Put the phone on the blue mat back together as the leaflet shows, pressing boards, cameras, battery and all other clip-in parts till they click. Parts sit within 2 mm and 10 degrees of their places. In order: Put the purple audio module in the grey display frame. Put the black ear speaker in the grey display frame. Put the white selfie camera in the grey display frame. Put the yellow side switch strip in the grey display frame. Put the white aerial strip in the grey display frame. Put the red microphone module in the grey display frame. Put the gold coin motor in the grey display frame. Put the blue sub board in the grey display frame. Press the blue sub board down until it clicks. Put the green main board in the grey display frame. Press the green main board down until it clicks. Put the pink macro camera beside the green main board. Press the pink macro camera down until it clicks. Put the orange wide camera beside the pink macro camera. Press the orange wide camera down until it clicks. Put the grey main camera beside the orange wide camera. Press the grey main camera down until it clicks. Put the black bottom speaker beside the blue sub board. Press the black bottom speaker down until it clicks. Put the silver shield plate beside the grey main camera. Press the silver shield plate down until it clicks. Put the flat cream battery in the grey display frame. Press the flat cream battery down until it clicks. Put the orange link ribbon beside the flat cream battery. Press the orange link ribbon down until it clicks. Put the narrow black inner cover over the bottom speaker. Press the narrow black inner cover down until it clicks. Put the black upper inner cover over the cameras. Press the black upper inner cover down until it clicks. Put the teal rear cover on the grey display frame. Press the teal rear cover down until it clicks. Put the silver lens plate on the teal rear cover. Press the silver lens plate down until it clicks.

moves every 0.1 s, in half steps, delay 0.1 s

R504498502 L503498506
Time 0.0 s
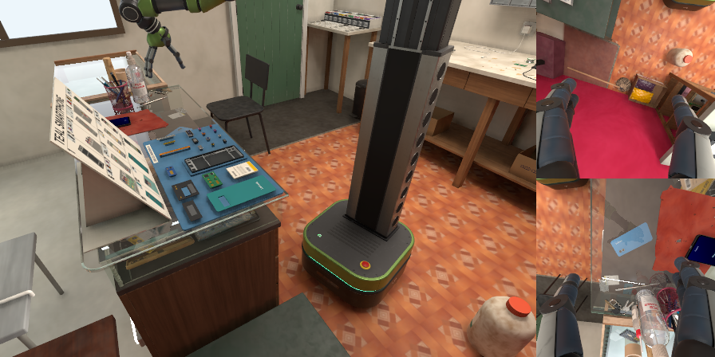C536 R392583553500600500429500430126t500425646i512574647m488574647e465512545 L631583309500600500571500570126t500575645i512426647m488426647e624496378

R504492502e499486496 L501492504
R504478502e499476499 L501478504e499488501
R506464500e500466497 L501464504e499470501
R507458502e500456497 L501456507e499460501
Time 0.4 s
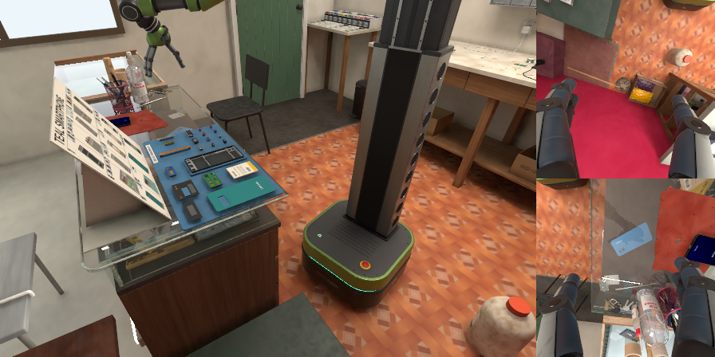C536 R392580553500600500429500430126t500425646i512574647m488574647e465510545 L631581309500600500571500570126t500575645i512426647m488426647e624495378

R507466502e499460499 L501464507e499472501
Re499474499 Le499488501
L503492506
hold
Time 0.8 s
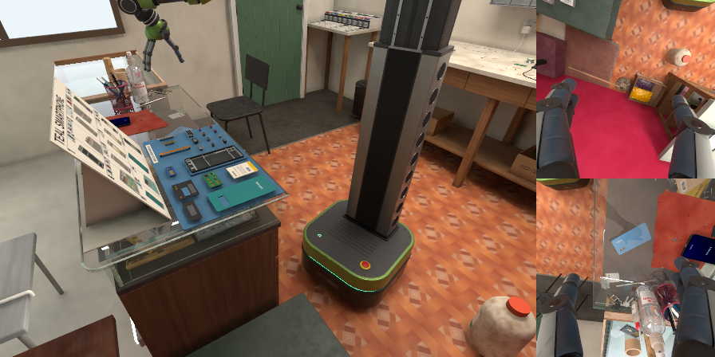C536 R392577553500600500429500430126t500425646i512574647m488574647e465505545 L631577310500600500571500570126t500575645i512426647m488426647e624490378

R504496502
hold
hold
hold
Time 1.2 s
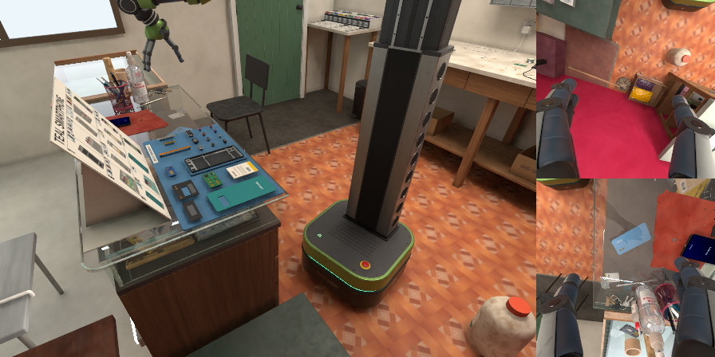C536 R392576553500600500429500430126t500425646i512574647m488574647e465506545 L631577309500600500571500570126t500575645i512426647m488426647e624490378

hold
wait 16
R497492503501486501500t500504500i500496500m500496500 L501490501494484500500t500496500i500504500m500504500
R491486502503472503500t500512500i500488500m500488500 L500484497490464501500t500488500i500512500m500512500
R486478502503452503500 L500474492484440501500t500488500i500512500m500512500
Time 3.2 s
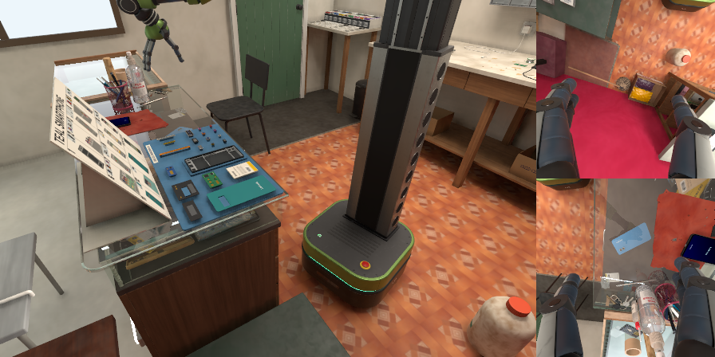C536 R392576553500600500429500429126t500426646i512573647m488573647e465506545 L631577309500600500571500571126t500574646i512427647m488427647e624490378

R490478501504438502500t500511499i500490499m500490499 L503472492483422499500t500489500i500511500m500511500
R512488495506428500500t500511499i500490499m500490499 L505472493484410501500t500489500i500511500m500511500
R539504486504424499500t500511500i500489500m500489500 L506476495487404501500t500489500i500511500m500511500
R578524472502424496500t500512500i500488500m500488500 L506488500489402502500t500489500i500511500m500511500
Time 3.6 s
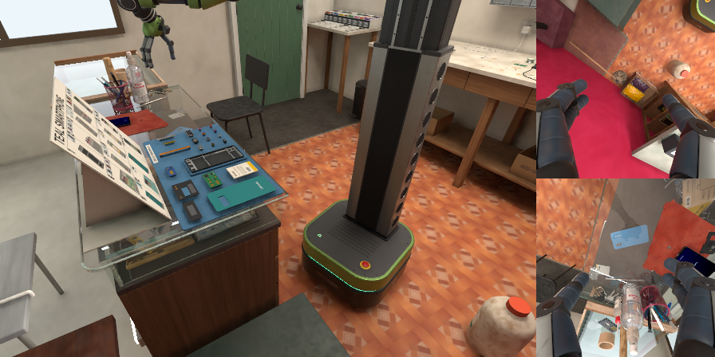C536 R390573553499600502458501409096t500443645i512556646m488556646e472520542 L631572307503600490534508594097t500558646i512444647m488444647e627486377

R612536460499426496500t500513497i500487497m500487497 L506498503493400504500t500489499i500511498m500511498
R635544450497430494500t500512494i500488494m500488494 L503510506497398506500t500489495i500511494m500511494
R647544444497434497500t500513487i500487487m500487487 L498518510501396507500t500489490i500512489m500512489
R651538440499436496500t500512487i500488487m500488487 L491528514505398509500t500487485i500513486m500513486
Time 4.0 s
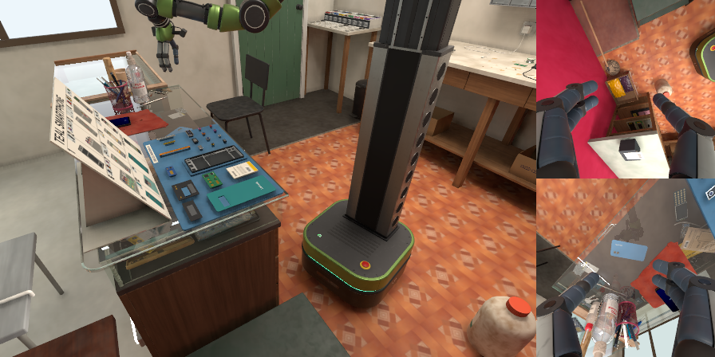C536 R403578547500600501492501400069t500457643i512542644m488542644e486539541 L631572306507599489487512598072t500545645i512456645m488456645e630486377

R652534438499434496500t500511490i500489490m500489490 L485534519508398509500t500488488i500511489m500511489
R652530438500432494500t500511495i500490495m500490495 L472542526512400510500t500489493i500511494m500511494
R646528440502432493500t500510499i500491499m500491499 L471534524512420508500t500490497i500510498m500510498
R608522458502448496500t500513500i500488500m500488500 L479520519508450506500t500488500i500512500m500512500
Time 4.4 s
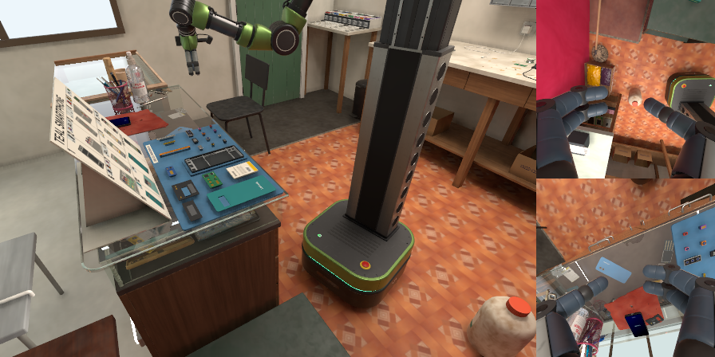C536 R430584536501600501532501405037t500473630i512526630m488526630e517559539 L628579308506600498432506573039t500529630i512473631m488473631e634490378

R563512477t500512500i500488500m500488500 Lt500488500i500512500m500512500
Rt500506497i500496498m500496498 Lt500488500i500512500m500512500
Rt500502500i500498500m500498500 Lt500495497i500504498m500504498
Rt500504498i500497499m500497499 Lt500498500i500502500m500502500
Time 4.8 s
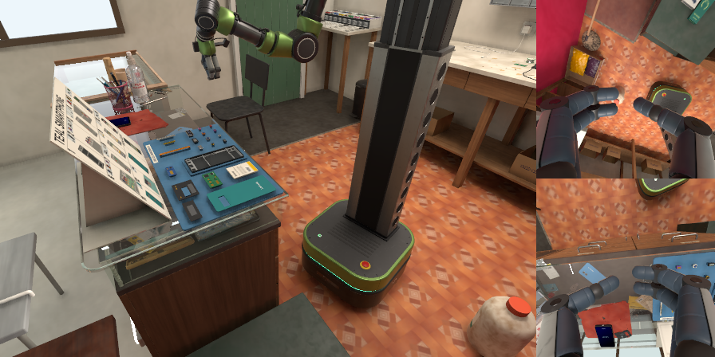C536 R441586531502600503548501412015t500484629i512516630m488516630e524562540 L626581310505600502421503562014t500516630i512485631m488485631e634490378

Rt500512493i500490496m500490496 L498496504t500495497i500504498m500504498
Rt500500501i500499500m500499500 Lt500487493i500510496m500510496
R503500503500500500500t500505498i500496499m500496499 Lt500499500i500501500m500501500
R501500504t500495505i500502503m500502503 Lt500495498i500505498m500505498
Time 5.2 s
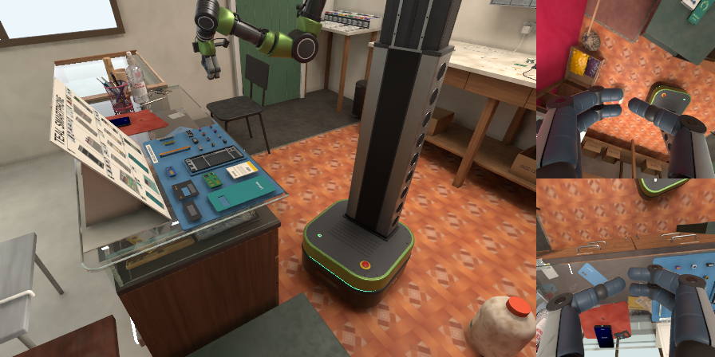C536 R441586531502600502548501413005t500490627i512511628m488511628e524562540 L626581310505600501421503562000t500507625i512492628m488492628e634490378

R501500504 Lt500505505i500497503m500497503
Rt500496503
hold
Rt500499500 Lt500502501
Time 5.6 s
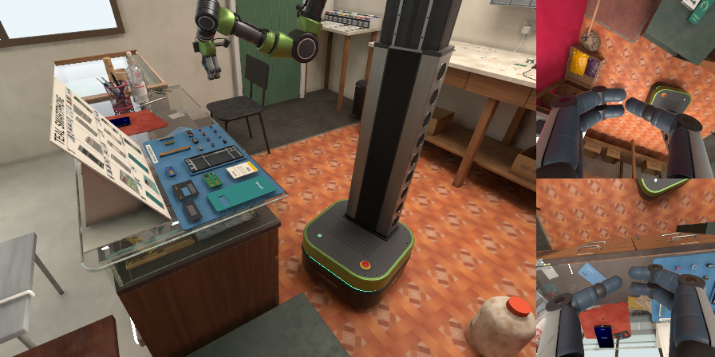C536 R441586532502600503549501413009t500487630i512512631m488512631e525562540 L626581310505600501421503562002t500510629i512491630m488491630e634490378

hold
hold
R513482494500484500500 L498488504504482502500
R529470484503466500500 L494482505510468502500
R554484470506442500500 L491484505510466502500
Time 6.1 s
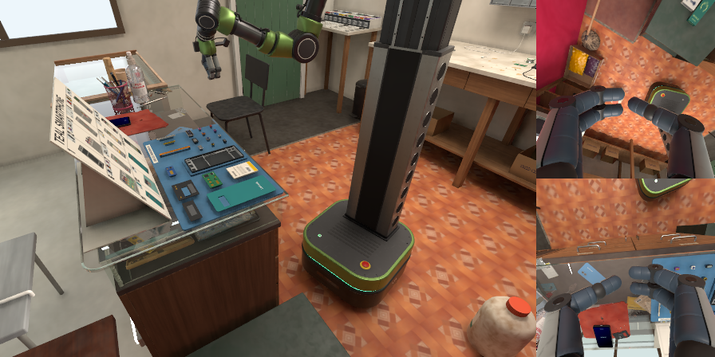C536 R442584531502600503554501416009t500486630i512512631m488512631e526562540 L626580309504600503417501556004t500511629i512490631m488490631e635490378

R571508465506432500500 L493492507
R562520470506444500500
L498498507500496500500
R514506495500486500500
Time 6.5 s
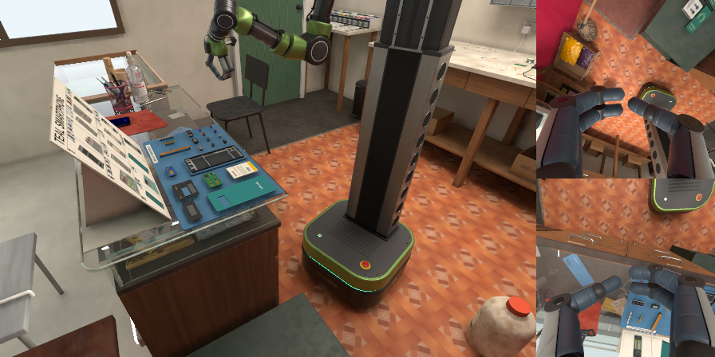C536 R452585525500600507577504436009t500486630i512512631m488512631e537565542 L625579310503600507412499548004t500511629i512490631m488490631e635491378

hold
hold
hold
R498486504490506501500 L497492500502484496500
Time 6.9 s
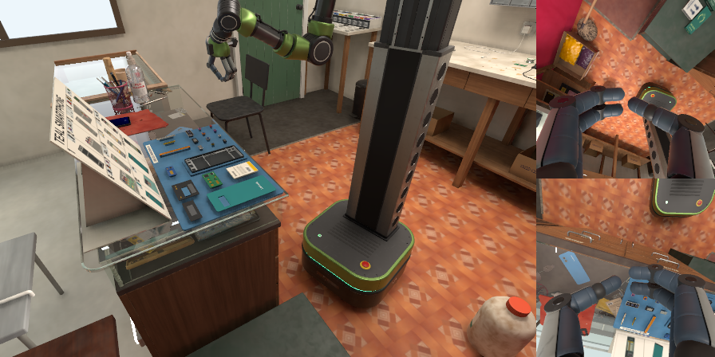C536 R452586525501600507578504438009t500486630i512512631m488512631e538565543 L624579310503600507412500548004t500511629i512490631m488490631e635490378

R500480503484510501500 L493490495503472494500
R523498495496502501500 L493488495503472494500
R547524487513488502500
R549534485520482501500 L497494503501492499500
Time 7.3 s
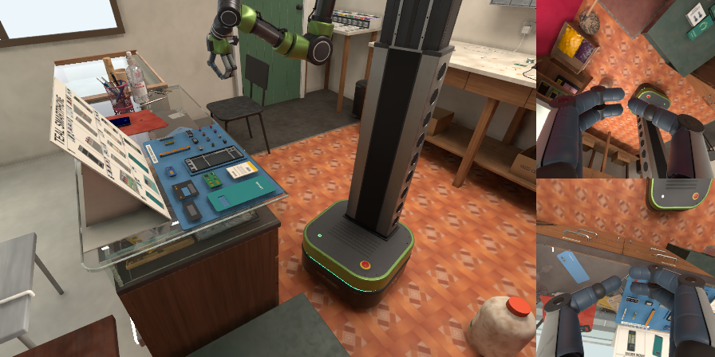C536 R454585524500600504577502437009t500486630i512512631m488512631e540565543 L624578309505599509407501536004t500511629i512490631m488490631e634489378

R534524490
hold
hold
R500500503500500500500
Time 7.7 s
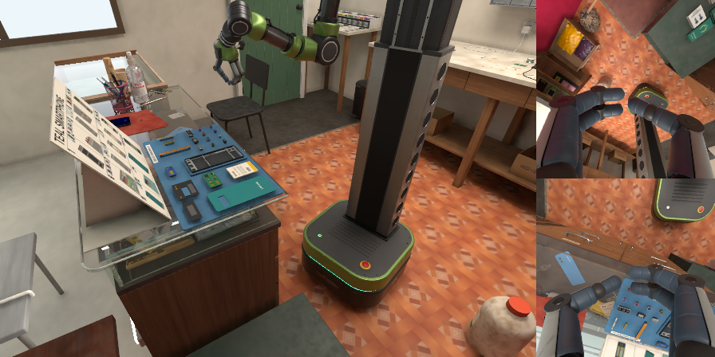C536 R458588523499599511581507442009t500486630i512512631m488512631e544566545 L624578308505599510406501535004t500511629i512490631m488490631e634490378

R498500504
hold
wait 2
R500500503
hold
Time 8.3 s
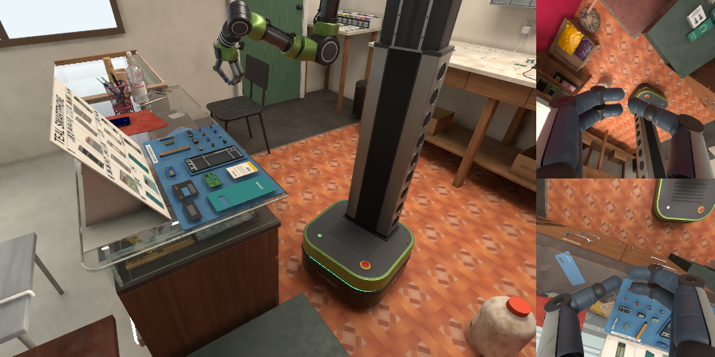C536 R458588523499599511581507441009t500486630i512512631m488512631e544566545 L624578308505599510406501535004t500511629i512490631m488490631e634490378

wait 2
L494500505
L487506506
L474516504499500499500
L460528507
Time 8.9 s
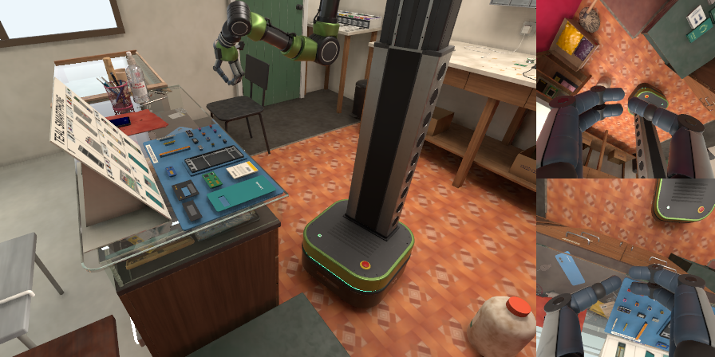C536 R458588523499599511581507441009t500486630i512512631m488512631e544566544 L622579308505599509406501535004t500511629i512490631m488490631e633492378

L446538509496500498500
L430546512496500498500e461570522
L420552519496500498500e456582532
L407562531496500498500e450608543
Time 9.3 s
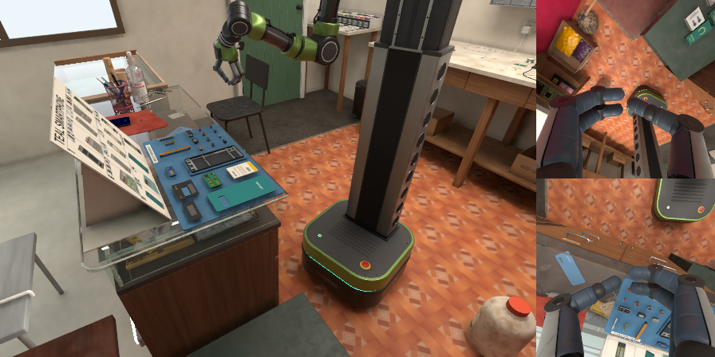C536 R458588523499599511581507441009t500486630i512512631m488512631e544566544 L612586309506599508406503535004t500511629i512490631m488490631e628503381

L399564541494500500500e448612553
L391568553494500500500
L388566567494500500500
L386566583494502500500
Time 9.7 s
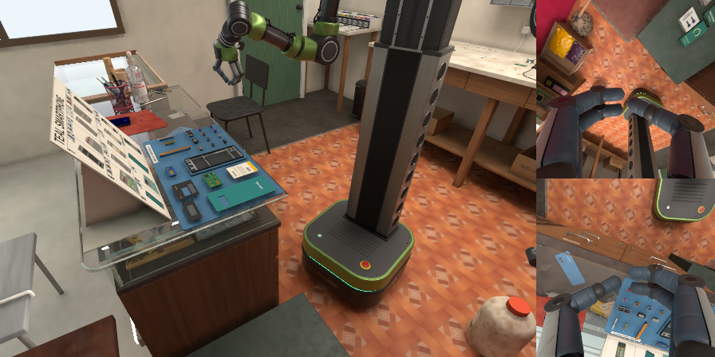C536 R458588523499599511581507441009t500486630i512512631m488512631e544566545 L596597316507600506406504535004t500511629i512490631m488490631e620521390

L386562598493502501500
L391556613
L398548626494500503500
L409540635496500504500
